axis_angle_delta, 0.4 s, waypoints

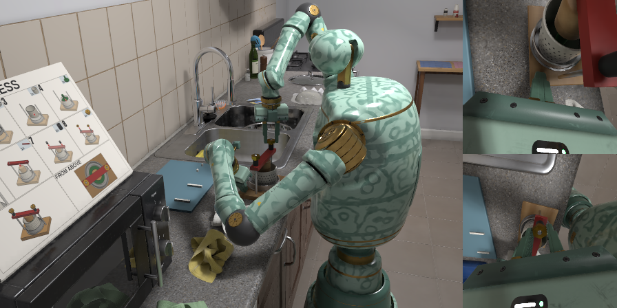R 307 -115 162, 0 1 -100, -96 -29 -1, 27. L 376 23 35, -22 -53 -82, -92 39 -1, 0. Base. Camera 59 1314 726, 24 -89 -39, -97 -25 -4

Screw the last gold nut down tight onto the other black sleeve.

right position: 0.0 0.0 0.0; gripper: 4.2
left position: 0.0 0.0 -0.6; rotation: 0.99 0.10 0.06 0.5
base: 0.0 0.0 0.0
